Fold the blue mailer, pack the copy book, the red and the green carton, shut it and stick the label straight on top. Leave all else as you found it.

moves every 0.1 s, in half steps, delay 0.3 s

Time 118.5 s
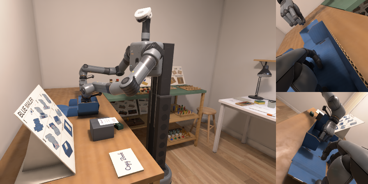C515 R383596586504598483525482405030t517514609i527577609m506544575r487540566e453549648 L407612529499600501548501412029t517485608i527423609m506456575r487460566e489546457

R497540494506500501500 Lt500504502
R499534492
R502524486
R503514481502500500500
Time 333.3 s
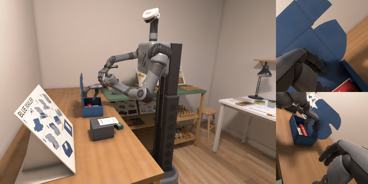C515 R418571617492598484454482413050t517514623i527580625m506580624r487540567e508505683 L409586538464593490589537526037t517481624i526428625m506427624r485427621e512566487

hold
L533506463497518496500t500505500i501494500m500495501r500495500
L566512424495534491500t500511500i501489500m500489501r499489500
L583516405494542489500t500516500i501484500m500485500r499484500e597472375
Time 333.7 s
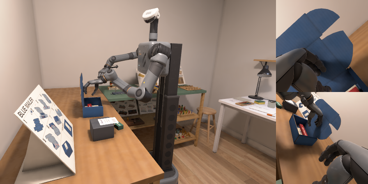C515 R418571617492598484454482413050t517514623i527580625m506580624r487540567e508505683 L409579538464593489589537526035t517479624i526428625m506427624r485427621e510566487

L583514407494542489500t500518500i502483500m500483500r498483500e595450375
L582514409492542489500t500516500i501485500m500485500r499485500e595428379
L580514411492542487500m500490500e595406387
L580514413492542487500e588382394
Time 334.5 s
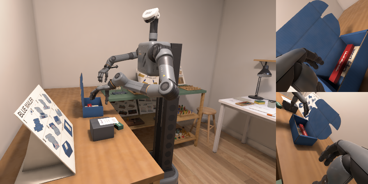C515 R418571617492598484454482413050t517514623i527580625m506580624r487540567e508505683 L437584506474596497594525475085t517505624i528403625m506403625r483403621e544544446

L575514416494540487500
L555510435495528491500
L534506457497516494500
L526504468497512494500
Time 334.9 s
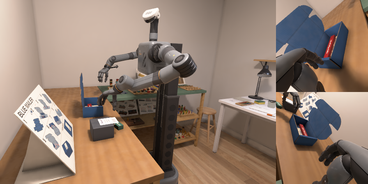C515 R418571617492598484454482413050t517514623i527580625m506580624r487540567e508505683 L455588488482598499583515447086t517505624i528402625m506402625r483402621e554509433

L524504470497512494500
L522504472497512496500
L523504474497512496500
L526504474497512494500
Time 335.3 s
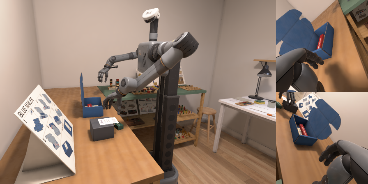C515 R418571617492598484454482413050t517514623i527580625m506580624r487540567e508505683 L464589477486599499574509433086t517505624i528402625m506402625r483402621e552489433

L532506471499516494500
L534506469499518494500
L521502479499512496500
L509500491
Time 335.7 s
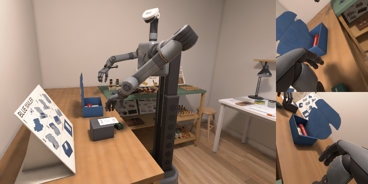C515 R418571617492598484454482413050t517514623i527580625m506580624r487540567e508505683 L469590471488599497568506427086t517505624i528402625m506402625r483402621e552482434

hold
hold
L503536495500502498500
L505570493500504498500
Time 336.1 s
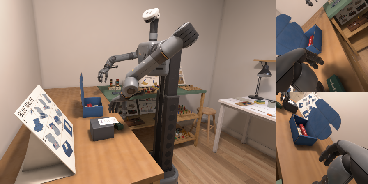C515 R418571617492598484454482413050t517514623i527580625m506580624r487540567e508505683 L474591466490599498562504422086t517505624i528402625m506402625r483402621e552480435

L505570495e474546486
L503552495500502500500
L500538498
L502532502
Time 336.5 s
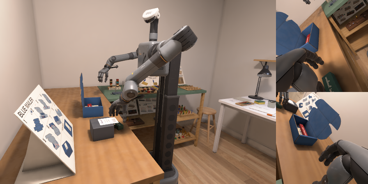C515 R418571617492598484454482413050t517514623i527580625m506580624r487540567e508505683 L475598466491600498561503421086t517505624i528402625m506402625r483402621e550486433

L502518502
hold
L500500498
hold
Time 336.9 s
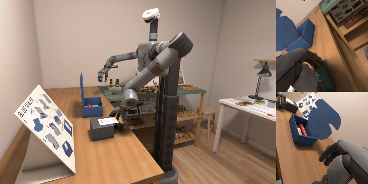C515 R418571617492598484454482413050t517514623i527580625m506580624r487540567e508505683 L475608466492600498560503420086t517505624i528402625m506402625r483402621e546492432

hold
hold
Lt500496500i500503500m500504500r500504500
hold
Li500503500m500504500
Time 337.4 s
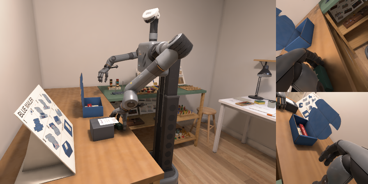C515 R418571617492598484454482413050t517514623i527580625m506580624r487540567e508505683 L475609465491600498560503420086t517505624i528402625m506402625r483402621e546492431

Lt500498500i500503500m500504500r500504500
Lt500497500i500503500m500505500
Li500503500r500504500
Li500503500m500505500r500504500
Lt500498500i500503500m500505500r500504500
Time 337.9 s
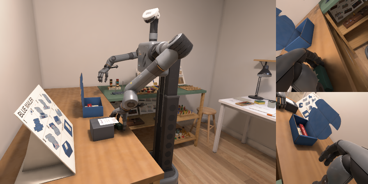C515 R418571617492598484454482413050t517514623i527580625m506580624r487540567e508505683 L475609465491600498560503420077t517501624i528406625m506407625r483407621e546492432

Li500503500m500505500r500504500
Lt500498500i500503500m500505500r500504500
Li500503500m500505500r500504500
Lt499498500i500503500m500505500r500505500
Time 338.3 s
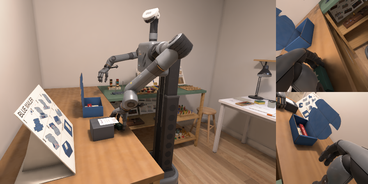C515 R418571617492598484454482413050t517514623i527580625m506580624r487540567e508505683 L475609465491600498560503420070t517498624i527410625m506413625r484412621e546492432

Lt499502500i500503500m500500499r500505500
Li500503500r500505500
Li500503500r500505500
Lt500502499i500504499r500505500
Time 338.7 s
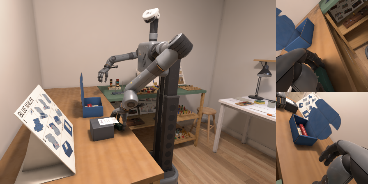C515 R418571617492598484454482413050t517514623i527580625m506580624r487540567e508505683 L475609465491600498560503420064t517496624i527414625m506417625r484417621e546492432

Lt500502499i500504499r500501500
Li500505500
Li500505500
hold
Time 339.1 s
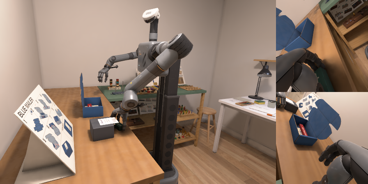C515 R418571617492598484454482413050t517514623i527580625m506580624r487540567e508505683 L475609465491600498560503420065t517499624i527418625m506417624r485422621e546492432

Lt501490501i500502500m500502500r500502499
Lt501482501i500505500m500504500
Lt501475500i499509499m500506500r500503499
Lt501479499i499512498
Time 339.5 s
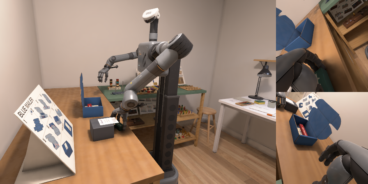C515 R418571617492598484454482413050t517514623i527580625m506580624r487540567e508505683 L475609465491600498560503420065t516501623i526422625m506416624r485422621e546492432

Li499515498m500506499r500502500
Lt502480499r500502500
hold
hold
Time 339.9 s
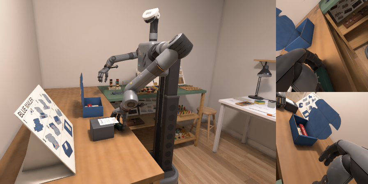C515 R418571617492598484454482413050t517514623i527580625m506580624r487540567e508505683 L475609465491600498560503420060t516495624i527420625m506418625r485425620e546492432

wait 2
L500484500
L500466500
L500444500
L500434502
L500454502
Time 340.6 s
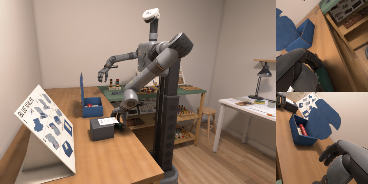C515 R418571617492598484454482413050t517514623i527580625m506580624r487540567e508505683 L475606465491600498560503420060t516496624i527420625m506419624r485426620e546492432

L500484502500500500500t503480499r500501500
hold
hold
hold
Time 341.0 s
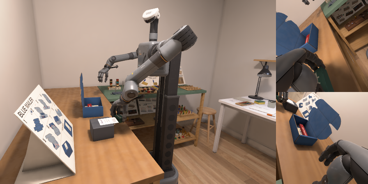C515 R418571617492598484454482413050t517514623i527580625m506580624r487540567e508505683 L475596466491600497560503420060t516496624i527420625m506419624r485426620e550483434

hold
L480492543500514500500
L458484587500528502500
L440476602500532502500
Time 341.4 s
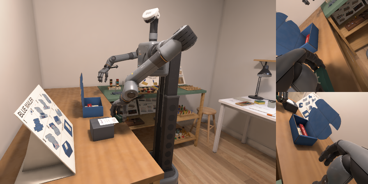C515 R418571617492598484454482413050t517514623i527580625m506580624r487540567e508505683 L475596465491600497560503420060t516496624i527420625m506419624r485427620e551483434

L429470595500528500500
L424466590500522500500e430546490
L426466588500516502500
L426470590500512502500
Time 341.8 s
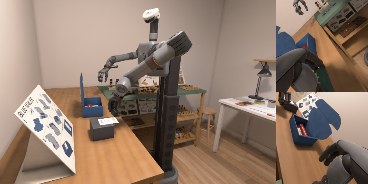C515 R418571617492598484454482413050t517514623i527580625m506580624r487540567e508505683 L466592483491600500544504411060t516496624i527420625m506419624r485427620e545490432

L427474592500510502500
L422480590500508502500
L422486590500506500500
L420492591500504500500e397542541
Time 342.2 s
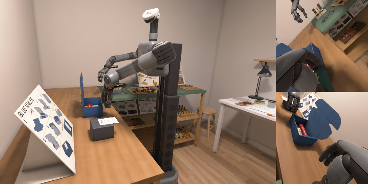C515 R418571617492598484454482413050t517514623i527580625m506580624r487540567e508505683 L450586502491600501533504406060t516496624i527420625m506419624r485427620e529501431

L422496586500502502500
L435500570
L455502549
L477502522
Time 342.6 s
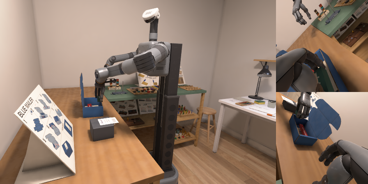C515 R418571617492598484454483413050t517514623i527580625m506580624r487540567e508505683 L433583521491600500529503404060t516496624i527420625m506419624r485427620e507511437

L495500505
hold
hold
hold
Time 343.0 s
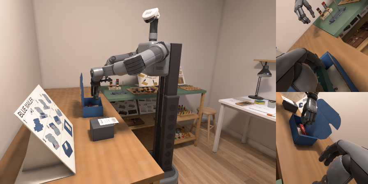C515 R418571617492598484454482413050t517514623i527580625m506580624r487540567e508504683 L424584531491600500529503404060t516496624i527420625m506419624r485427620e495516445

hold
L502526500
L504550499
L504562499
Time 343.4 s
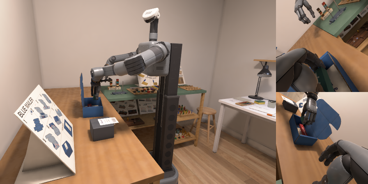C515 R418571617492598484454482413050t517514623i527580625m506580624r487540567e508504683 L424584530490600501529504404060t516496624i527420625m506419624r485427620e495516445

L502558500502502500500r500499501
L504552499
L502542502500500500500
L502536500
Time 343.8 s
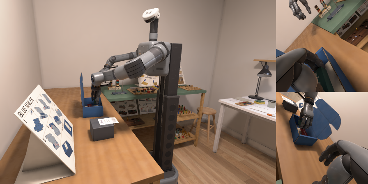C515 R418571617492598484454482413050t517514623i527580625m506580624r487540567e508504683 L425594530490600501529504404060t516496624i527420625m506419624r485427620e495520446

L502530500
L500518500
hold
hold
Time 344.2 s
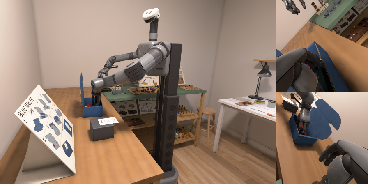C515 R418571617492598484454482413050t517514623i527580625m506580624r487540567e508504683 L425603530491600501529504404060t516496624i527420625m506419624r485426621e496525448

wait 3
L500502500
L500506500
L502508500
L502508500
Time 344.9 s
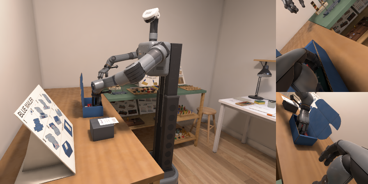C515 R418571617492598484454482413050t517514623i527580625m506580624r487540567e508504683 L425605530491600501529504404060t516496624i527420625m506419624r485426621e495527449

L502506500
L500498500
hold
L500500500
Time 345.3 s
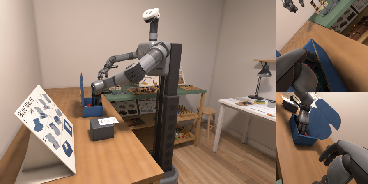C515 R418571617492598484454482413050t517514623i527580625m506580624r487540567e508504683 L425606530490600501529504404060t516496624i527420625m506419624r485426621e496527449

hold
hold
hold
Lt502487500i499510499m500503500
Lt500497500i500502500m500501500
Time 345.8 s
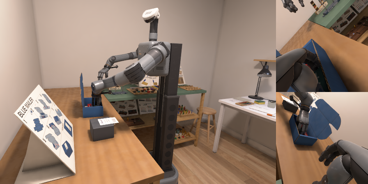C515 R418571617492598484454482413050t517514623i527580625m506580624r487540567e508504683 L425606530491600501529504404060t516496624i527420625m506419624r485426621e496527449

Lt500501500i500499500m500499500r500499500
Lt500501500i500498500m500498500r500498500
Lt500501500i500498500m500498500r500497500
Lt500502500i500498500m500497500r500497500
Lt500504500i501494500m500493500r499493500
Lt500502500i501493500r499489500
Lt501499500r499488500
